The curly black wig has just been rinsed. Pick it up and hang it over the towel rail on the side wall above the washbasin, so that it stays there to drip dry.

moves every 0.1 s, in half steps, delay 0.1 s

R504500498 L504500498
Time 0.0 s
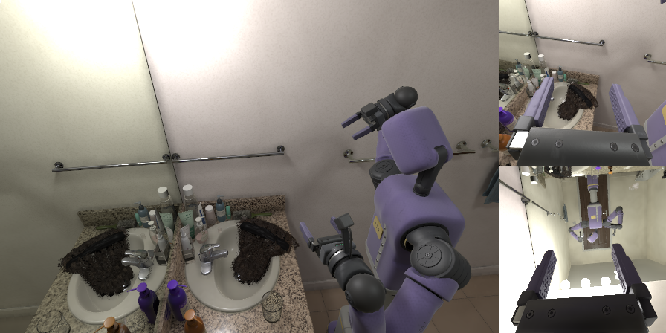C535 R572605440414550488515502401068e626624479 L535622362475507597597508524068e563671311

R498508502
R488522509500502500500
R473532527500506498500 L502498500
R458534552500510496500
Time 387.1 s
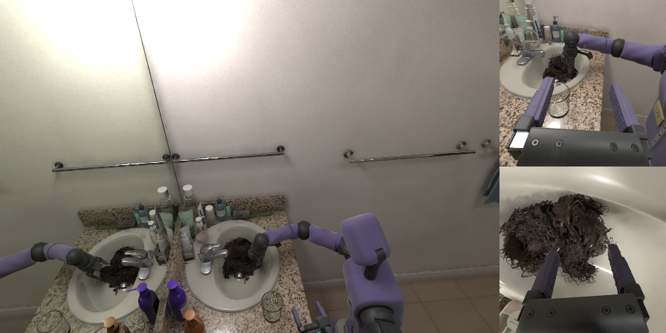C535 R494779454482595526540531414059e553744465 L534715362475507597597507524068e575751290

R504524500e492536502 L506526500e488532499
R504510500 L506512500e490516498
hold
R504498500
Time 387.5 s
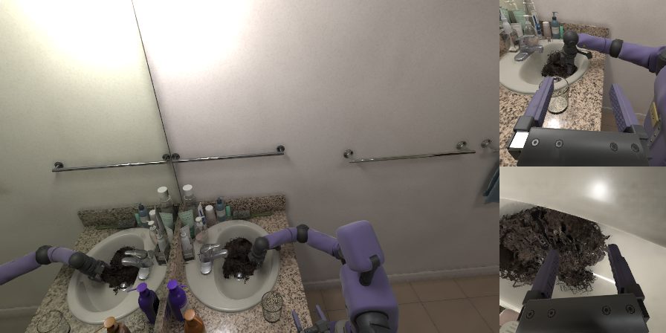C535 R494784454482595525540531414059e552751466 L535720362475507597597507524068e573758290

hold
hold
R500510504500500500495
R498522506500498500489
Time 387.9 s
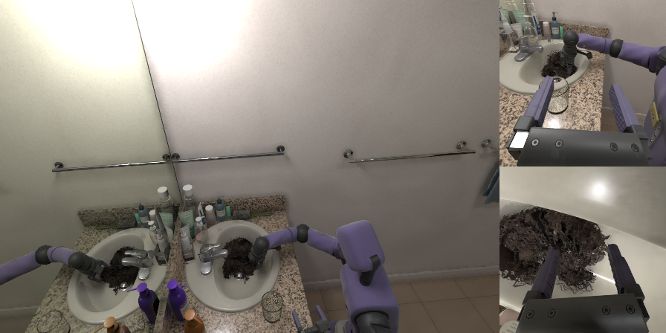C535 R494784454482595525540531414059e552751466 L535720362475507597597507524068e573758290

R498528508
R498532510
R498530510
R498526508
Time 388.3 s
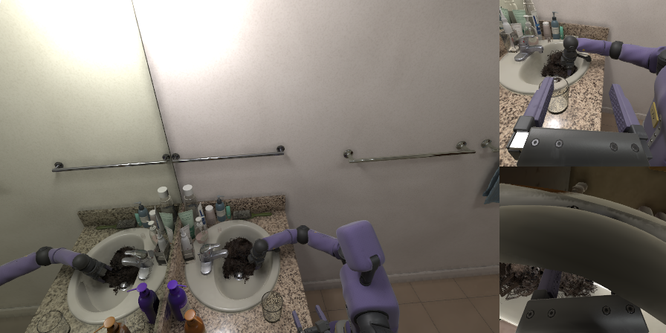C535 R493791456482595525541531414048e553753466 L535720362475507597597507524068e573759290

R498522506
R498518504
R500510502
hold
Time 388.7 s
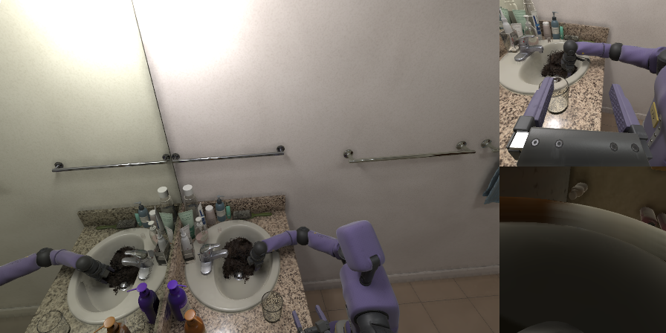C535 R492795457482595525541531414048e553755466 L535720362475507597597507524068e573759290

hold
R504498500500500500460
R504498500500500500460
R502500500500500500460
R502500500500500500490
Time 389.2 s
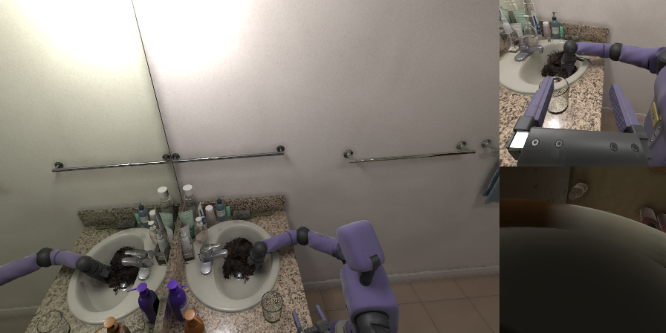C535 R492795457482595525541531414028e553755466 L535720362475507597597507524068e573759290

R502498500500500500490
R504498500500500500495
R504498500500500500490
R502498500500500500490
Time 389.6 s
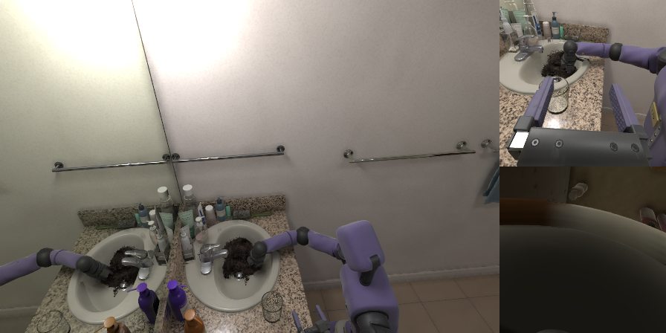C535 R492795457482595525541531414014e553755466 L535720362475507597597507524068e573759290

R502498500500500500495
hold
R502500500500500500495
hold
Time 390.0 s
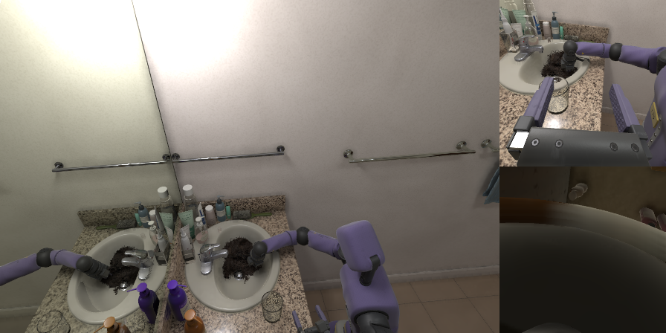C535 R492795457482595525541531414005e553755465 L535720362475507597597507524068e573759290

hold
R504498500
hold
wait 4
R500488500
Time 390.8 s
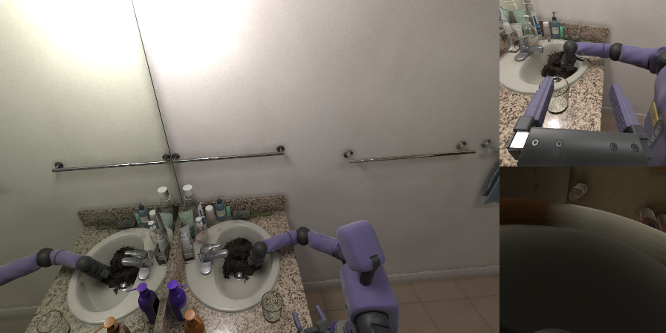C535 R492795457482595525541531414005e553755465 L535720362475507597597507524068e573759290

R498476498
R494460496
R492448496
R492446498
